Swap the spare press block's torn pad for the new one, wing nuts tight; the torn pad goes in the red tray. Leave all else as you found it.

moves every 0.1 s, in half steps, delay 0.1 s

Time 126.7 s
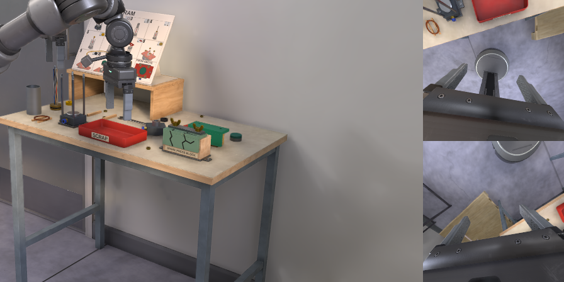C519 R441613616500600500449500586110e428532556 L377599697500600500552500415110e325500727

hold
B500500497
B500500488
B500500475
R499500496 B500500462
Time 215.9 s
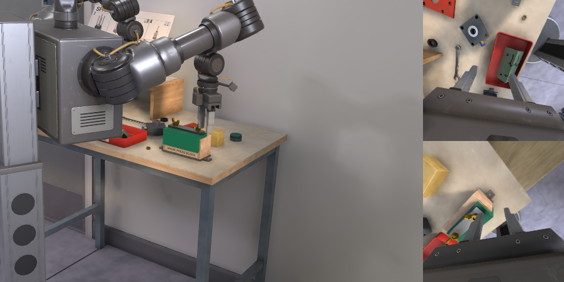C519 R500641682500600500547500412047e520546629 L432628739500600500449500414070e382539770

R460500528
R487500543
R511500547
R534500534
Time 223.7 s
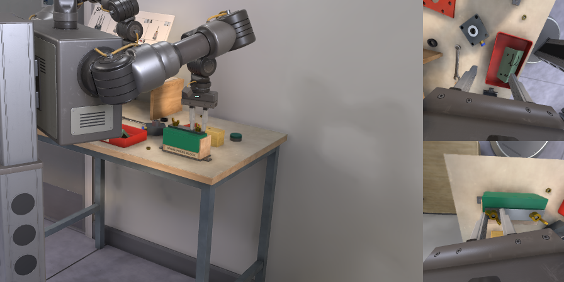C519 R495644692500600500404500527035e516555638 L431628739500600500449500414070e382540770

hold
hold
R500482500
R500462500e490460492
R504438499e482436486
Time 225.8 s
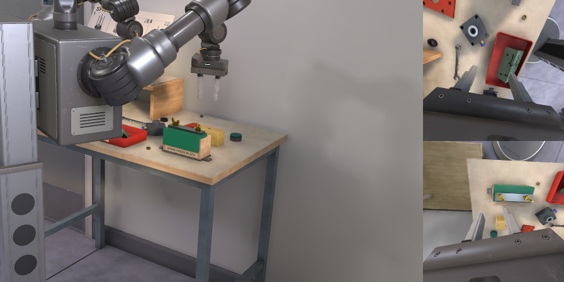C519 R502618691500600500404500527041e510533631 L431628739500600500449500414070e382540770

done
